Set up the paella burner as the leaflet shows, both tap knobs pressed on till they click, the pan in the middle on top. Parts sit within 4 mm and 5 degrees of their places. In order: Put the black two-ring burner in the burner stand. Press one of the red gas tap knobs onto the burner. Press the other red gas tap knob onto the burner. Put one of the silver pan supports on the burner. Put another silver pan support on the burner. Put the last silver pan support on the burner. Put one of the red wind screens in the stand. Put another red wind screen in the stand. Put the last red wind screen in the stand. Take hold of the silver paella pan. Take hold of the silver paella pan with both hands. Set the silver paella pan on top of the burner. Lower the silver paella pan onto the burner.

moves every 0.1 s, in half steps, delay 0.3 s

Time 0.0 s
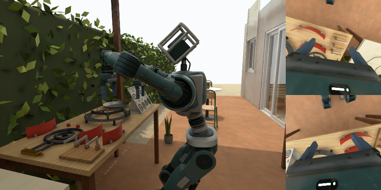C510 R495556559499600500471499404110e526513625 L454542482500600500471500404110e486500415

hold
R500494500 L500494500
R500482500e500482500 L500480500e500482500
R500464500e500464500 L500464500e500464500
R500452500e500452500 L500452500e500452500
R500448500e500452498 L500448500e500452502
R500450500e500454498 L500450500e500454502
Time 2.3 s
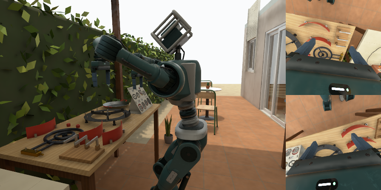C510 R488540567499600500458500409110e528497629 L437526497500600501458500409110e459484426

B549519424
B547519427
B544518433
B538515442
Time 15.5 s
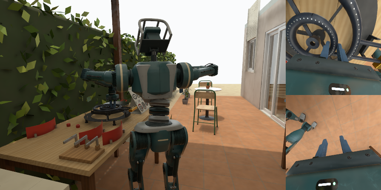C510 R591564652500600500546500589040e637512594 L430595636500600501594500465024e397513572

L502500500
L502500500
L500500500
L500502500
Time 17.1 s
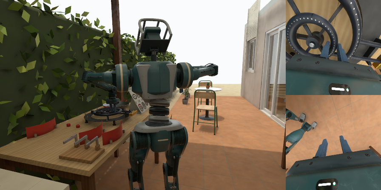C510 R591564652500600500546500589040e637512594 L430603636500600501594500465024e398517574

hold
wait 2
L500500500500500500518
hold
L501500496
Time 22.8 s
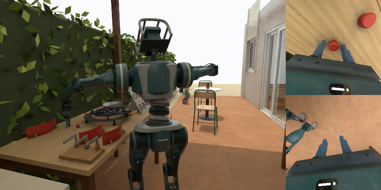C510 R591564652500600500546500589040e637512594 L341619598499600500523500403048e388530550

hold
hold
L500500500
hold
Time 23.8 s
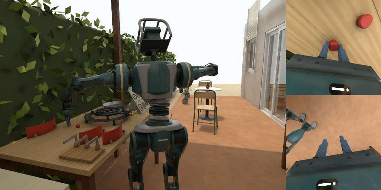C510 R591564652500600500546500589040e637512594 L342612599499600500525500403029e386525546

L616438510500448498500
L627452512500444500500
L631460513500442498500
L631470513498442499500
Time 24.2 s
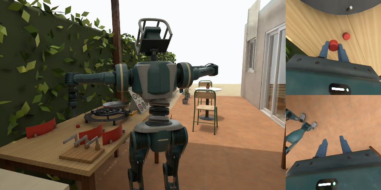C510 R591564652500600500546500589040e637512594 L361596600499600500552500414029e384519532

L633474512498440499500
Re500500498 L635480514500440498500e500488525
L635482514500440498500e501486537
L633484514500438500500e504484550
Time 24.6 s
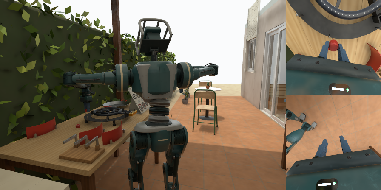C510 R591564652500600500546500589040e637512594 L389589603499600500582500443029e384518529

L635488514500438500500e508482566
L635488514500438498500
L635488514500440498500
L633488512500440500500
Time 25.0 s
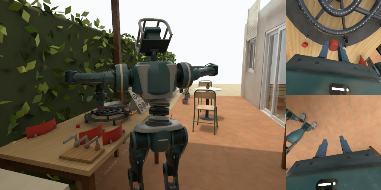C510 R591564652500600500546500589040e637512594 L417585606499600500599501483029e385514539

L633488514500438500500
L633490514500438500500e550482609
L631492513500440500500e560480607
L618498512502446500500e568488598
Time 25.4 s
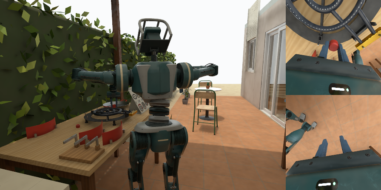C510 R591564652500600500546500589040e637512594 L445583608500600500596500527029e390511559

L599504510501454498500e565494579
L562504507500470498500e538502546
L523502502e517502518
hold
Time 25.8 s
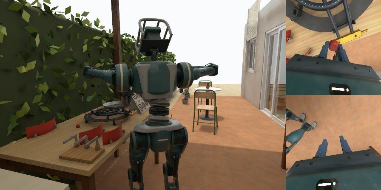C510 R591564652500600500546500589040e637512594 L470582610500600500579500561029e404508580

hold
hold
hold
hold
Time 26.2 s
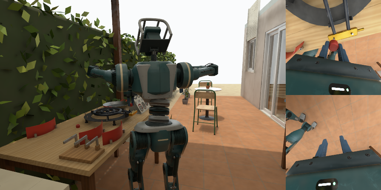C510 R591564652500600500546500589040e637512594 L473583611500600500576500565029e406508582

L502512500
L502526501
L504538501
L504544499
L504538499
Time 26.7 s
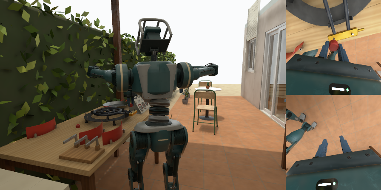C510 R591564652500600500546500589040e637512594 L474585611500600500576500565029e406510583

L502526500502500500500
L500512500
hold
hold
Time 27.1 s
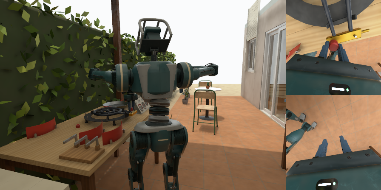C510 R591564652500600500546500589040e637512594 L474593611500600500576500565029e408514584

hold
L500504500
L500508500
L500512500
L500512502
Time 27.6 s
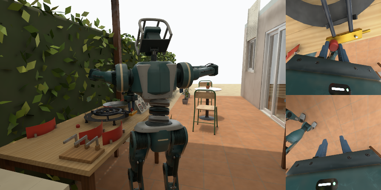C510 R591564652500600500546500589040e637512594 L474593611500600501576499565029e407514584

L500514500
L500516500
hold
L500508500
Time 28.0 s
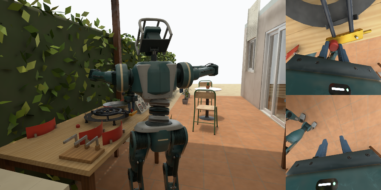C510 R591564652500600500546500589040e637512594 L474594611500600501576499565029e408515585

L500506500
L500510500
L500510500
L500512500498500500500
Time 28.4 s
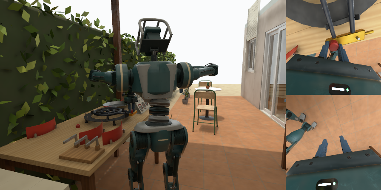C510 R591564652500600500546500589040e637512594 L474597611500600501576499565029e408516585

L500516500
hold
L500514498
L498516499
hold
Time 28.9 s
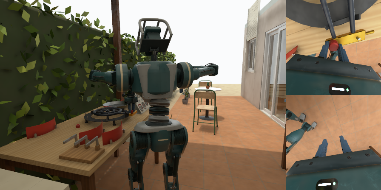C510 R591564652500600500546500589040e637512594 L474597611500600500576500565029e408517585

hold
L500498500
L500494498
hold
hold
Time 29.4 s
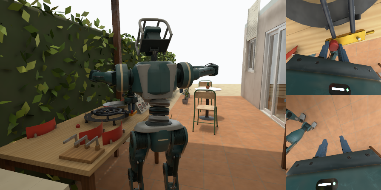C510 R591564652500600500546500589040e637512594 L474597611500600500576500565029e408517585

hold
hold
L500500500500500500500
hold
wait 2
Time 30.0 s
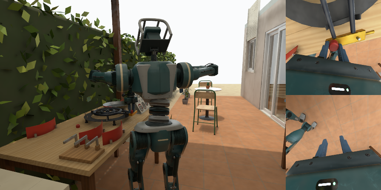C510 R591564652500600500546500589040e637512594 L474597610500600500576499565029e408517585

L500500500500500500517
hold
hold
hold
hold
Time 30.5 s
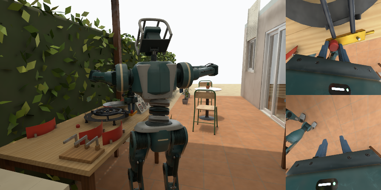C510 R591564652500600500546500589040e637512594 L474597610500600500576499565040e408517585

hold
L500478500
L494454500500504500500
L462436495500520500500
L423434490498538500503
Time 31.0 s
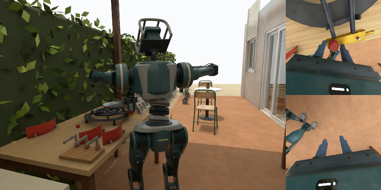C510 R591564652500600500546500589040e637512594 L474596610500600500576500565046e408516585

L392450488498556500500
L377474486498566500500
L372494483498570500500e441502389
L370502481500570500503
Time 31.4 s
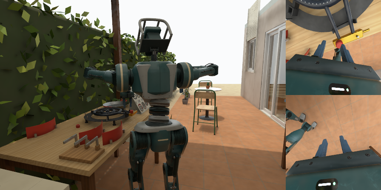C510 R591564652500600500546500589040e637512594 L460583609500600500590500544049e397510571

L369508479500572500500
L369512477498572500500
L370514477498572500500
L370516475500572500504
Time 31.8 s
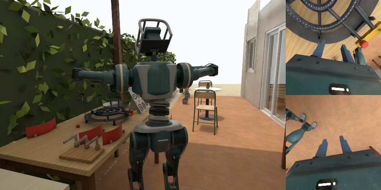C510 R591564652500600500546500589040e637512594 L433583605500600500600500495052e386513547

L372518474500572500500
L371522472500574500500
L373524470500574500500
L375530470500572500500
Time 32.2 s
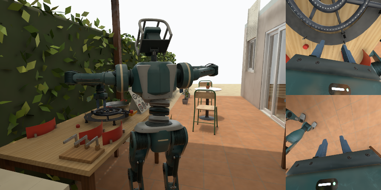C510 R591564652500600500546500589040e637512594 L405586600500600500585500447056e384517529

L381538468500570500500
L387546469500566500500
L413554474500550502500
L442554484500534502500
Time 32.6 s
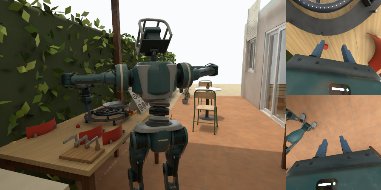C510 R591564652500600500546500589040e637512594 L379592594500600499548499412056e384520521

L474536494500518502500
hold
hold
hold
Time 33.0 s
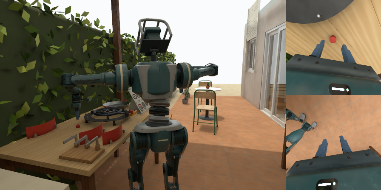C510 R591564652500600500546500589040e637512594 L365602589500600499522499403056e384520522

L500500500
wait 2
L498520499500500498496
L495542497501500498494e498498517
L495560497e498500525
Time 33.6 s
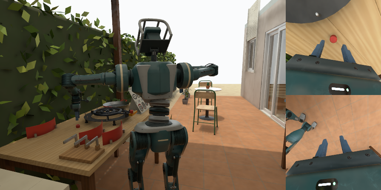C510 R591564652500600500546500589040e637512594 L365603590499600499522500402056e384520522

L496562499e497502530
L498554499e500508527
L498538500
L500522500
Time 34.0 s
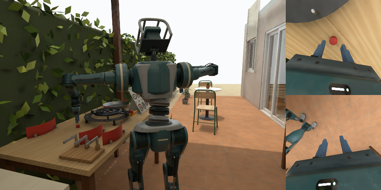C510 R591564652500600500546500589040e637512594 L364612589500600500522500402050e384521527

hold
hold
hold
L500500500500500500460
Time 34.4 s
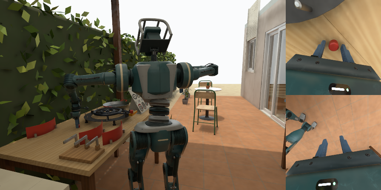C510 R591564652500600500546500589040e637512594 L364619589500600500522500402050e384522530

L500500500500500500460
L500500500500500500460
L502500500500500500462
hold
L500500498
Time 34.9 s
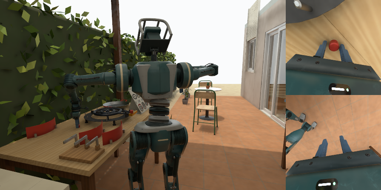C510 R591564652500600500546500589040e637512594 L364619589500600500522500402033e384522530

hold
hold
hold
L502474501
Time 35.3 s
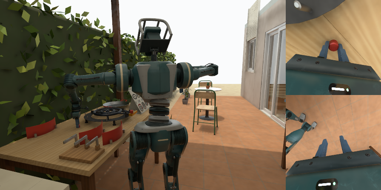C510 R591564652500600500546500589040e637512594 L364619589500600500522500402029e384522530

L507444502500496500500
L525414510500486500500
L548398517500476500500
L575404527498464500500
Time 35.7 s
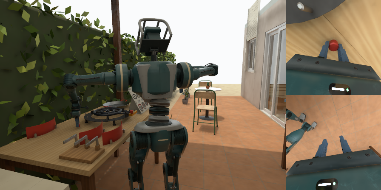C510 R591564652500600500546500589040e637512594 L365613589500600500523500403029e384521527

L595420532498452500500
L609438539498444500500
L617452541500440500500
L622464544500438500500
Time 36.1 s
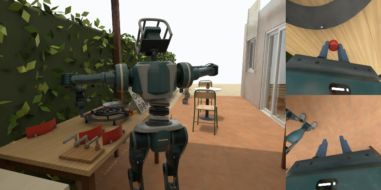C510 R591564652500600500546500589040e637512594 L379594594500600500546500411029e384519521

L624472543500438498500e502484565
L624480543500436498500e505482579
L624486543500436500500e509478586
L624490543500436500500
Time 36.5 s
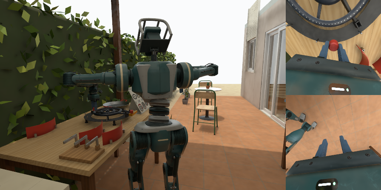C510 R591564652500600500546500589040e637512594 L404586603500600500580500439029e384517531

L624490543500434500500
L624492543500434500500
L624492543500436500500
L624494543502436500500e558486607
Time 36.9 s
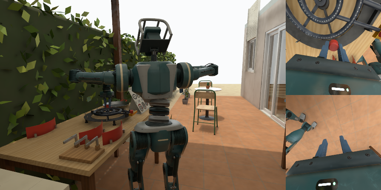C510 R591564652500600500546500589040e637512594 L430583612500600500598500482029e387513552

L624496543502436500500e567484603
L623496546502434501500
L622498542500436500500
L604504536500446500500
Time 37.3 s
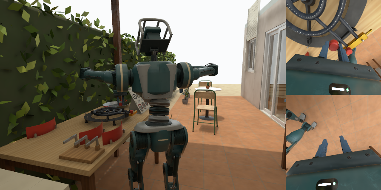C510 R591564652500600500546500589040e637512594 L457582621500600500596500528029e399511575

L579508528502458500500
L543506514502476500500
L514502505
hold
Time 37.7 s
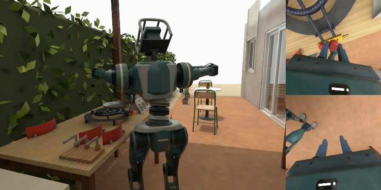C510 R591564652500600500546500589040e637512594 L479583628499600499578501562029e416511591

L498500500
hold
hold
hold
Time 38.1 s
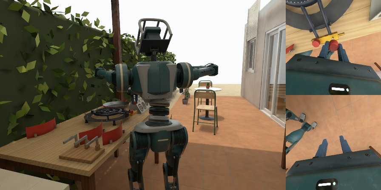C510 R591564652500600500546500589040e637512594 L481583629500600500576500565029e417511592

L498512499
L498526499
L497538497
L499542496
L500536498
L500526498
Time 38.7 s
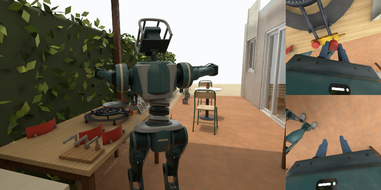C510 R591564652500600500546500589040e637512594 L480587628500600500576500565029e417514592

L500512500
hold
hold
L500500500
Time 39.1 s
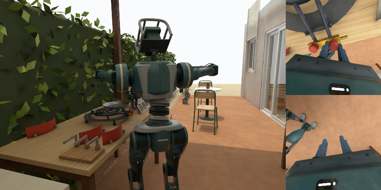C510 R591564652500600500546500589040e637512594 L480593628500600500576500565029e417517593

L500506500
L500512500
L500514500
L500512500
L500514500
L500510500
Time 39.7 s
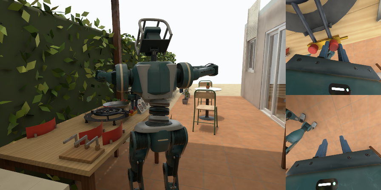C510 R591564652500600500546500589040e637512594 L480594628500600500576500565029e418518593

L500508500
L498510500
L500512500
L500514500
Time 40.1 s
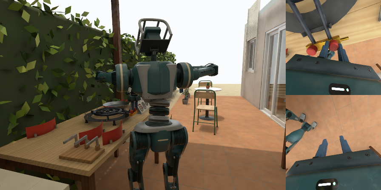C510 R591564652500600500546500589040e637512594 L480597628500600500576500565029e418519593

L500516500
L498518500
L498518499
hold
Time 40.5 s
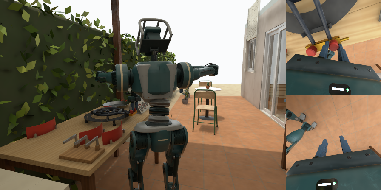C510 R591564652500600500546500589040e637512594 L480597628500600500576500565029e418519593

L498518499
L498520499
hold
hold
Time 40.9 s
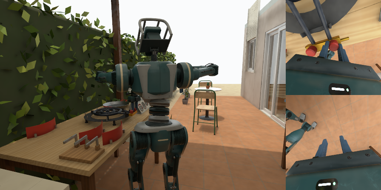C510 R591564651500600500546500589040e637512594 L480598628500600501576500565029e418519593

L498500500
L498498499
hold
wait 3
L498498499498500500517
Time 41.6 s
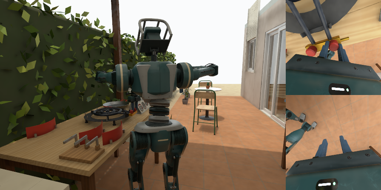C510 R591564652500600500546500589040e637512594 L480597628500600500576500565029e418519593

hold
hold
hold
hold
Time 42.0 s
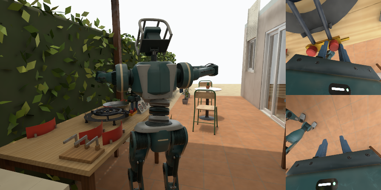C510 R591564652500600500546500589040e637512594 L480597628500600500576500565042e417519593

hold
R470510505500502500500 L500480500
R437520512 L496458499500498500500
R407528517500504500500 L462438495500492500500
R389532519500506500500 L423428488500486500497
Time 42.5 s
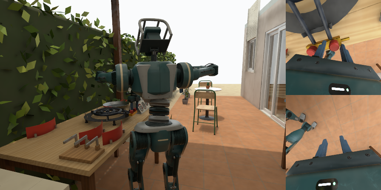C510 R590564652500600500546500589040e636512595 L480597628500600499576501565046e417518593

R380536522500506500500 L395432485500480500500
R380536522502506500500e416502568 L385446484500478500500
R380538522502506500500e409506564 L376456484500476500500
R380536522500506502500e405512557 L374462482500474500500
